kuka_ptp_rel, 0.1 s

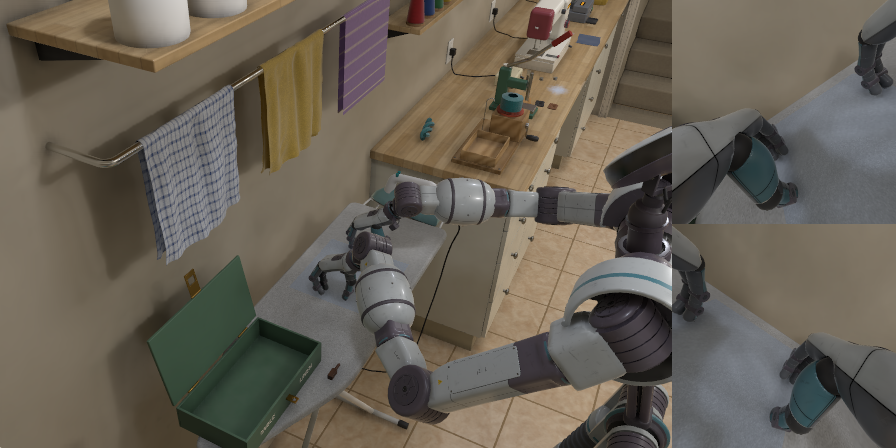R joints 53 44 -48 90 38 -61 35, 788 -291 906, 2 0 -100, 100 4 2, 51, tips 22 22 153, 30 93 155, 6 94 154. L joints 56 11 -53 84 12 -80 52, 778 -68 904, 3 1 -100, -100 -2 -3, 50, tips 22 -23 153, 30 -93 155, 6 -94 154. Torso joints 552. Base. Camera 93 1224 2210, 38 -72 -59, -88 -48 2

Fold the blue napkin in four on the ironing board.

R: PTP_REL {A1 -0.12, A2 0.04, A3 -0.07, A4 0.23, A5 -0.64, A6 0.07, A7 0.24}
R: GRIP(50.8)
L: GRIP(50.6)
